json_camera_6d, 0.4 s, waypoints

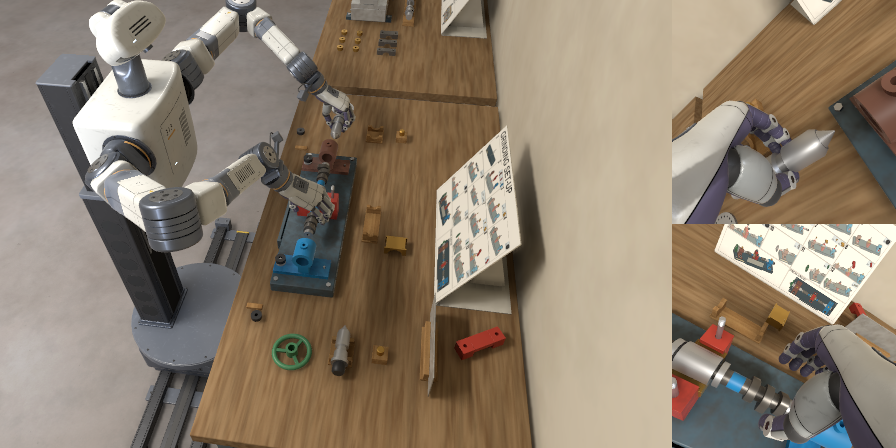R -66 -37 1387, 3 55 83, 99 11 -10, 61, tips 15 9 124, 21 84 125, 4 85 125, -13 84 122, -27 87 109. L 4 -310 1708, 1 66 75, -99 -10 10, 20, tips 14 -33 123, 23 -67 126, 5 -69 124, -10 -43 56, -22 -42 51. Base. Camera 1145, 0 -68 -74
{"right": {"position": [-0.066, -0.037, 1.387], "rotation": [0.147, -0.828, 0.541, 0.989, 0.109, -0.102], "gripper": 0.061, "thumb": [0.015, 0.009, 0.124], "index": [0.021, 0.084, 0.125], "middle": [0.004, 0.085, 0.125], "ring": [-0.013, 0.084, 0.122], "little": [-0.027, 0.087, 0.109]}, "left": {"position": [0.004, -0.310, 1.708], "rotation": [-0.139, 0.745, -0.652, -0.990, -0.098, 0.099], "gripper": 0.020, "thumb": [0.014, -0.033, 0.123], "index": [0.023, -0.067, 0.126], "middle": [0.005, -0.069, 0.124], "ring": [-0.010, -0.043, 0.056], "little": [-0.022, -0.042, 0.051]}, "base": [0.000, 0.000, 0.000]}

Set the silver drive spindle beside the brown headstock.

{"right": {"position": [-0.066, -0.036, 1.387], "rotation": [0.147, -0.828, 0.542, 0.989, 0.109, -0.103], "gripper": 0.061, "thumb": [0.015, 0.008, 0.124], "index": [0.021, 0.085, 0.125], "middle": [0.004, 0.084, 0.125], "ring": [-0.013, 0.085, 0.122], "little": [-0.027, 0.087, 0.109]}, "left": {"position": [-0.008, -0.293, 1.689], "rotation": [-0.140, 0.749, -0.648, -0.990, -0.105, 0.093], "gripper": 0.005, "thumb": [0.020, -0.068, 0.106], "index": [0.021, -0.042, 0.116], "middle": [0.005, -0.058, 0.120], "ring": [-0.010, -0.043, 0.056], "little": [-0.021, -0.041, 0.051]}, "base": [0.000, 0.000, 0.000]}
